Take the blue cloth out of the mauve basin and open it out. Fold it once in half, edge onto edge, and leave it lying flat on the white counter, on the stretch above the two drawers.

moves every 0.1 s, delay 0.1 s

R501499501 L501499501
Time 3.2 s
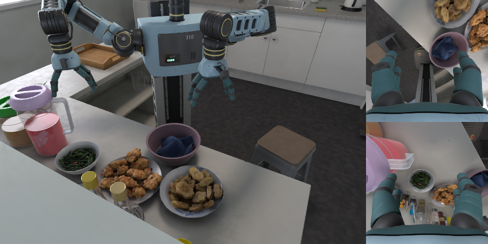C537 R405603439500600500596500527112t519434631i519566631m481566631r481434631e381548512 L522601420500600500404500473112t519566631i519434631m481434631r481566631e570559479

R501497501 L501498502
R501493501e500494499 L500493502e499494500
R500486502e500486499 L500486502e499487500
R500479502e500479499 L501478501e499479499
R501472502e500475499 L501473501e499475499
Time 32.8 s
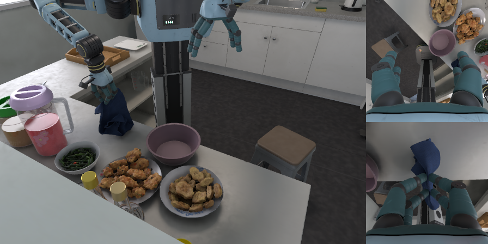C537 R425625460507599511414500550000t519494629i519509629m481514630r481498630e370538501 L522561420500600500404500473112t519566631i519434631m481434631r481566631e570519479

R528450487505499497500
R528450488502499499500
R529450488499499501500
R530450489496499502500
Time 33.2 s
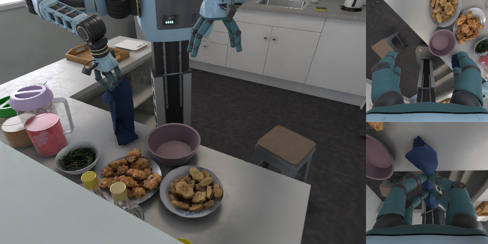C537 R435607455509598516413500550000t519494629i519509629m481514630r481498630e370542495 L522561420500600500404500473112t519566631i519434631m481434631r481566631e570519479

R530450489495500503500
R530450489494500503500
R530450489494500503500e521509450
R530450489493500504500e527504448 Le499499499
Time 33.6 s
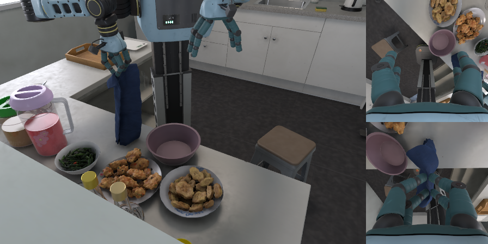C537 R445590450505599509413500549000t519494629i519509629m481514630r481498630e374546482 L522561420500600500404500473112t519566631i519434631m481434631r481566631e570519479

R529452490494500504500e531500449
R521467494e524499464
R511482498498500501500e513499482
Re504500494
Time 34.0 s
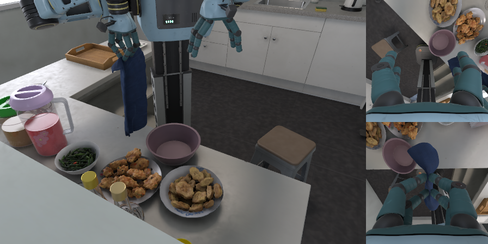C537 R453576447501600503413500549000t519494629i519509629m481514630r481498630e383547465 L522561420500600500404500473112t519566631i519434631m481434631r481566631e570519479

R500498502
hold
hold
hold
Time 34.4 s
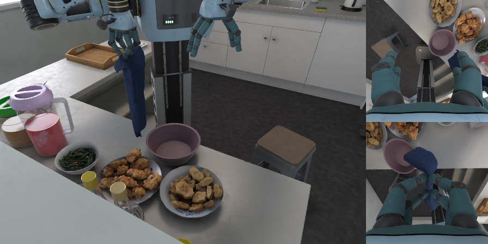C537 R453575447502600503413500550000t519494629i519509629m481514630r481498630e384547464 L521561420500600500404500473112t519566631i519434631m481434631r481566631e570519479

hold
hold
hold
hold
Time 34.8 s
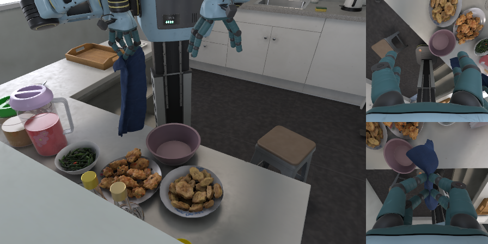C537 R454575446502600503413500549000t519494629i519509629m481514630r481498630e384547464 L522561420500600500404500473112t519566631i519434631m481434631r481566631e570519479

hold
hold
hold
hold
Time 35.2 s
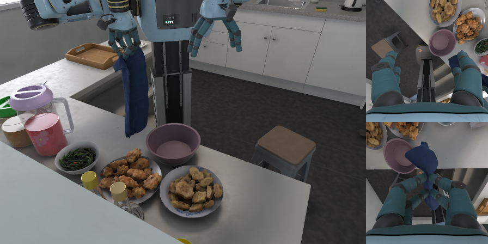C537 R453575447502600503413500549000t519494629i519509629m481514630r481498630e384547464 L522561420500600500404500473112t519566631i519434631m481434631r481566631e570519479

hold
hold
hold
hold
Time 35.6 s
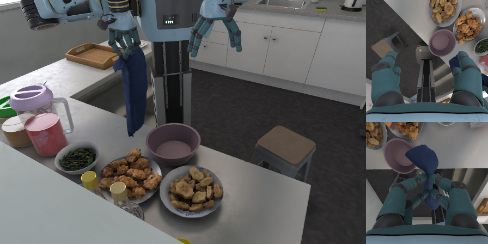C537 R453575447502600503413500549000t519494629i519509629m481514630r481498630e384547464 L522561420500600500404500473112t519566631i519434631m481434631r481566631e570519479

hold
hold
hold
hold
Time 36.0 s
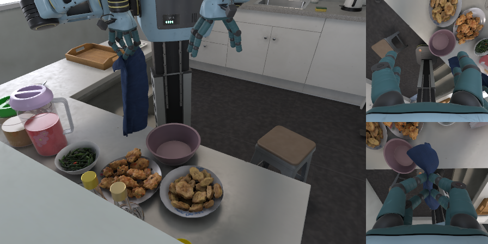C537 R453575447502600503413500549000t519494629i519509629m481514630r481498630e384547464 L522561420500600500404500473112t519566631i519434631m481434631r481566631e570519479

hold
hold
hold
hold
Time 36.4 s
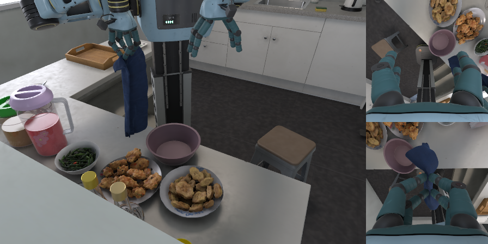C537 R453575447502600503413500549000t519494629i519509629m481514630r481498630e384547464 L522561420500600500404500473112t519566631i519434631m481434631r481566631e570519479

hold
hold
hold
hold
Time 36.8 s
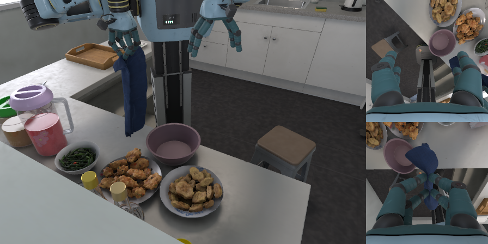C537 R453575447502600503413500549000t519494629i519509629m481514630r481498630e384547464 L522561420500600500404500473112t519566631i519434631m481434631r481566631e570519479

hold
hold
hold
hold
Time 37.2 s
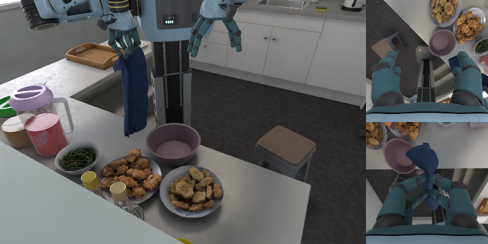C537 R453575447502600503413500549000t519494629i519509629m481514630r481498630e384547464 L522561420500600500404500473112t519566631i519434631m481434631r481566631e570519479

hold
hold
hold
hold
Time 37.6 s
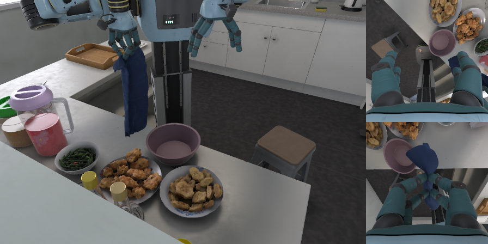C537 R453575447502600503413500549000t519494629i519509629m481514630r481498630e384547464 L522561420500600500404500473112t519566631i519434631m481434631r481566631e570519479

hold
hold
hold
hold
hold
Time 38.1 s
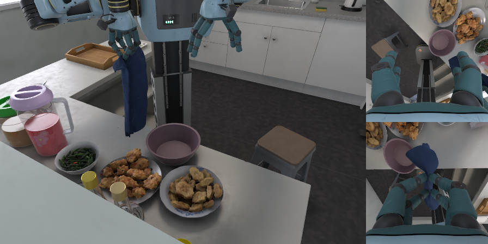C537 R453575447502600503413500549000t519494629i519509629m481514630r481498630e384547464 L522561420500600500404500473112t519566631i519434631m481434631r481566631e570519479

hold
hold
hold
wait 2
R499514503
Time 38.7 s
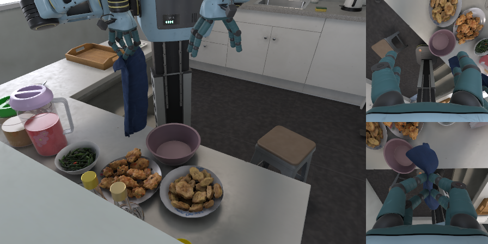C537 R453575447502600503413500549000t519494629i519509629m481514630r481498630e384547464 L522561420500600500404500473112t519566631i519434631m481434631r481566631e570519479

R496528504
R492538506501499499500
R487538508502499498500
R480536512505500497500
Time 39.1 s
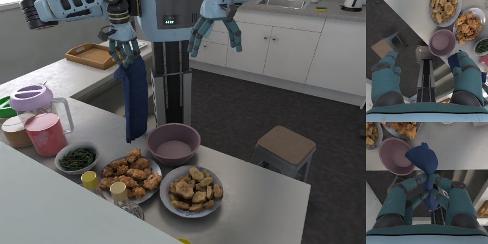C537 R452585447502600504413500549000t519494629i519509629m481514630r481498630e381549468 L522561420500600500404500473112t519566631i519434631m481434631r481566631e570519479

R474532516508500495500
R468530519511500494500
R464528521512500493500
R462528522512500494500
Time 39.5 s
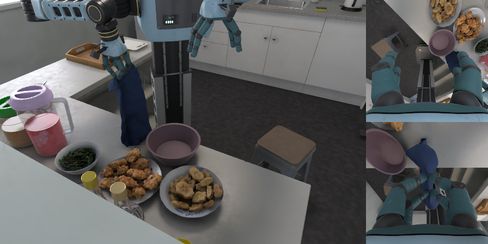C537 R442597453508599514413500549000t519494629i519509629m481514630r481498630e373546483 L522561420500600500404500473112t519566631i519434631m481434631r481566631e570519479

R462528522510500496500e491486544
R463530521506500498500e496487538
R464531521503500500500
R465532522501500502500
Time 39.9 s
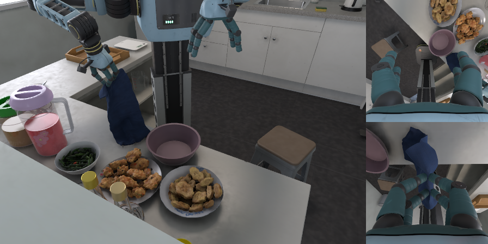C537 R429608460514596525413500549000t519494629i519509629m481514630r481498630e370540499 L522561420500600500404500473112t519566631i519434631m481434631r481566631e570519479

R465533522499500504500
R466533522498500505500
R465533521498500505500
R465532521497500506500
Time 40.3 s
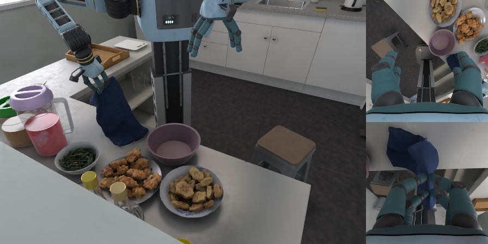C537 R416620468510596524413497549000t519494629i519509629m481514630r481498630e370534510 L522561420500600500404500473112t519566631i519434631m481434631r481566631e570519479

R465532521496499507500
R465532522495499507500e504493511
R465532522495499508500
R465532522495499508500
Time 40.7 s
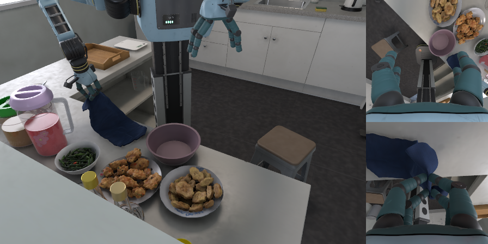C537 R403632475503598520413492549000t519494629i519509629m481514630r481498630e372530515 L522561420500600500404500473112t519566631i519434631m481434631r481566631e570519479

R465532522494499509500
R466531522494499509500
R466531521494499508500
R468530521495499507500
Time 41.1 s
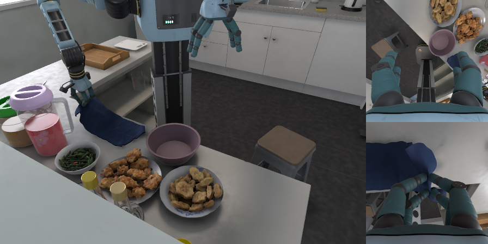C537 R390644482493599514414487549000t519494629i519509629m481514630r481498630e372528516 L522561420500600500404500473112t519566631i519434631m481434631r481566631e570519479

R470529519495499506500
R476527516496499503500e497512497
R482525512496500501500
R488523508496500497500
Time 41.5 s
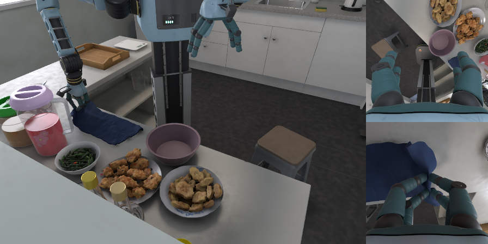C537 R380654488487599508414485548000t519494629i519509629m481514630r481498630e371531514 L522561420500600500404500473112t519566631i519434631m481434631r481566631e570519479

R494521505495500494500
R498520502495500491500
R502518500494500490500
R502512500
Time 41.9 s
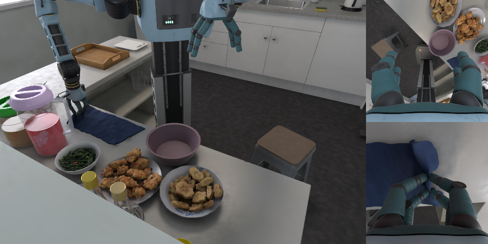C537 R377662489495600503413495549000t519494629i519509629m481514630r481498630e370535512 L522561420500600500404500473112t519566631i519434631m481434631r481566631e570519479

hold
R501501501499500499500
hold
hold
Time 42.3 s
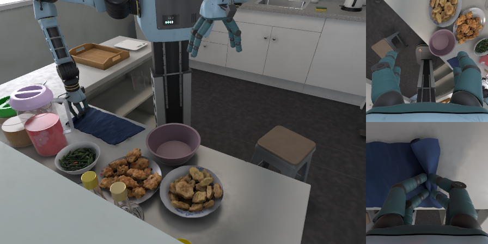C537 R378665489500600500413500549000t519494629i519509629m481514630r481498630e370536509 L522561420500600500404500473112t519566631i519434631m481434631r481566631e570519479

hold
R501500502498500496500
R499500502496500493500t500518489i500472482m500469481r500528478
R497500502494500490500t500504497i500489494m500485493r500508493e503492463
R494501500493500491500t500489501i500507501m500502500r500487500
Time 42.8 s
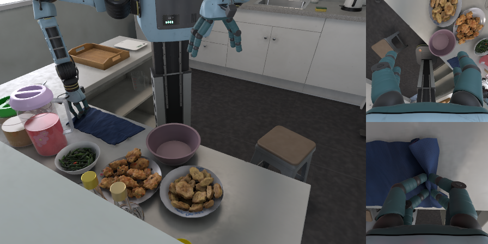C537 R378665489504600498413505549000t519494629i519509629m481514630r481498630e370535508 L522561420500600500404500473112t519566631i519434631m481434631r481566631e570519479

R495502502493500490500t500486502i500512502m500507501r500482501e507503445
R497503505495500491500t500484503i500515503m500510502r500480502e507507456
R496502509t500492501i500510502r500488501e505507472
R494500509i500504501m500504501r500495501e503505486
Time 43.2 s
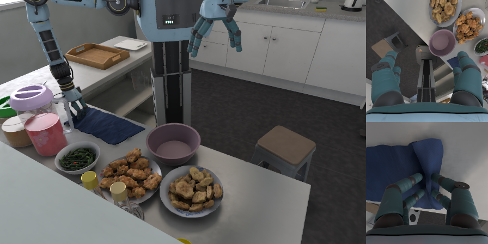C537 R376665488516598490414518548020t519481631i519517630m481517630r481484631e372535491 L522561420500600500404500473112t519566631i519434631m481434631r481566631e570519479

R491500509t500501500e501505494
R490501509500500500500m500504501r500501500e500504498
R489501509i500503501
R490501508
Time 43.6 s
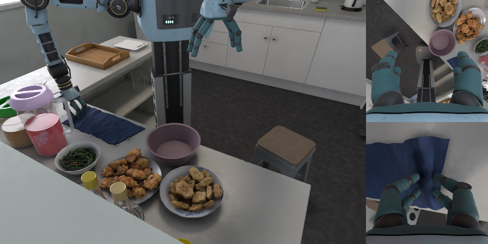C537 R374665491518598489415521548024t519479631i519519630m481518630r481479631e373536487 L522561421500600500404500473112t519566631i519434631m481434631r481566631e570519479

R490501508i500504501m500505501
R489501508m500506502
R489501509i500505502
R491501508m500506502
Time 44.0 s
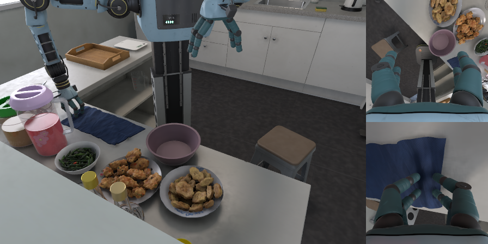C537 R371665493518598489415521548023t519479631i519519630m481518630r481479631e373537487 L522561420500600500404500473112t519566631i519434631m481434631r481566631e570519479

Ri500506502m500507502
hold
R499501503m500507502
Ri500506501
Ri500507501m500508502
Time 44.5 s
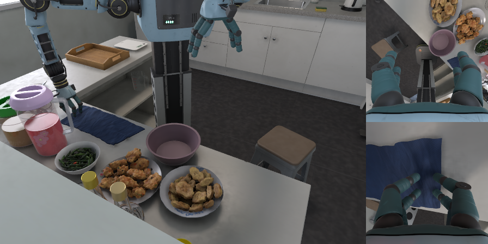C537 R368665494518598489415521548024t519479631i519519631m481519631r481479631e373537487 L522561420500600500404500473112t519566631i519434631m481434631r481566631e570519479

R500496502t500493500i500515501m500516501r500493500
R502486501501500501500i500516501m500518501
R508477497502500503500i500515500m500517500
R517473492503500505500i500503499m500504499
R522476489503500506500i500496499m500495499
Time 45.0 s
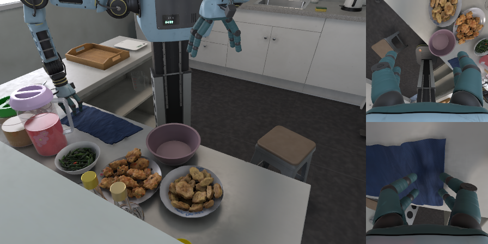C537 R369661493517598490415520548044t519473631i519533632m481534632r481474631e373533487 L521561420500600500404500473112t519566631i519434631m481434631r481566631e570519479

R522483490503500506500i500493500m500492500r500499500
R516488491502500505500m500494500e499485526
R513492493502500504500i500497500e494492546
R516495494502500503500m500498500e492500555
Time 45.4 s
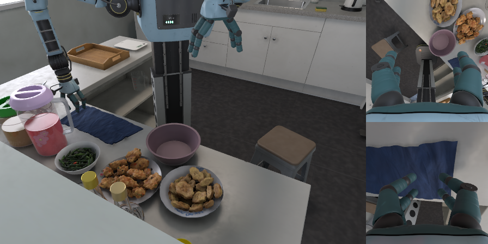C537 R376655489509599494413511549041t519472631i519530631m481530631r481472631e375524491 L522561420500600500404500473112t519566631i519434631m481434631r481566631e570519479

R520496496503500502500e493505549
R526495491503500503500e496509533
R532494483503500505500e496513520
R539496476503500506500
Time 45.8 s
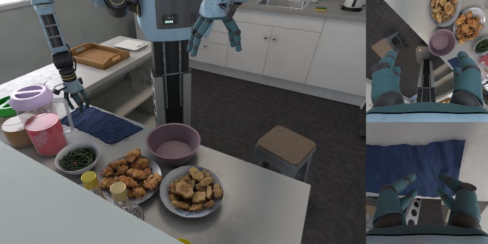C537 R381653487506600497413506549040t519472631i519528631m481528631r481472631e373524508 L521561421500600500404500473112t519566631i519434631m481434631r481566631e570519479

R541499474
R542503475
R542506476
R534506481
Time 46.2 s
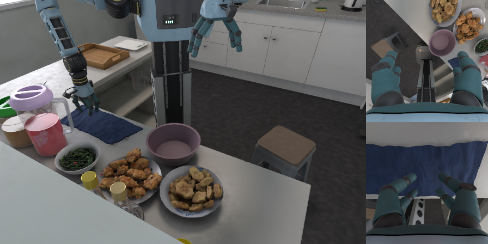C537 R395652478500600500413500549040t519472631i519528631m481528631r481472631e371531509 L522561420500600500404500473112t519566631i519434631m481434631r481566631e570519479

R521503489
hold
hold
hold
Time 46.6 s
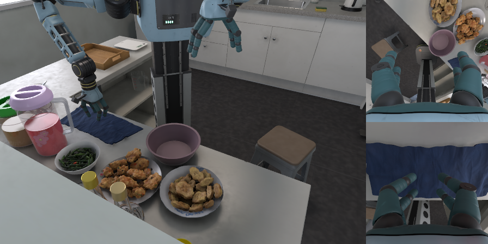C537 R404654473500600500413500549040t519472631i519528631m481528631r481472631e370537503 L522561420500600500404500473112t519566631i519434631m481434631r481566631e570519479

hold
R500510504
R499520506
R499525507
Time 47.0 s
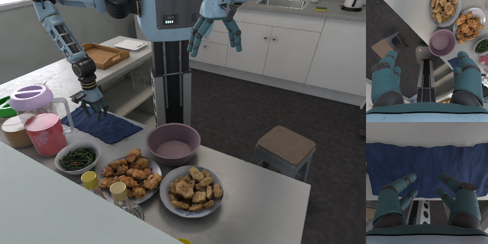C537 R404655473500600499413500549040t519472631i519528631m481528631r481472631e370538503 L522561420500600500404500473112t519566631i519434631m481434631r481566631e570519479

R498524505500501501500
R499521504
R500517503
R501510502
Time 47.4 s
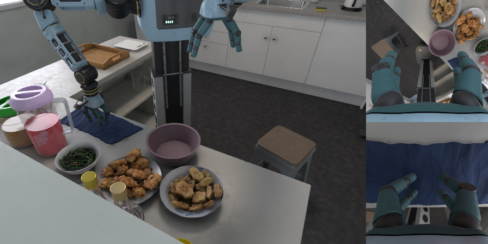C537 R403664475500600500413500550040t519472631i519528631m481528631r481472631e370543497 L522561420500600500404500473112t519566631i519434631m481434631r481566631e570519479

R501505502
R501501502
hold
Rt500499500
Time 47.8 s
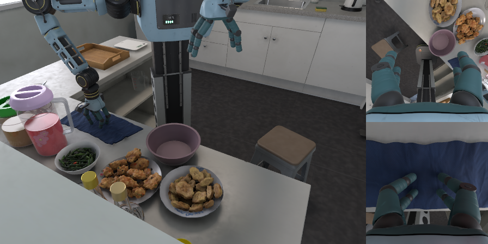C537 R403666475499600500413500550040t519472631i519528631m481528631r481472631e370545495 L522561420500600500404500473112t519566631i519434631m481434631r481566631e570519479

hold
R500502501
R500503501
Rm500501500
hold
Rt500499500
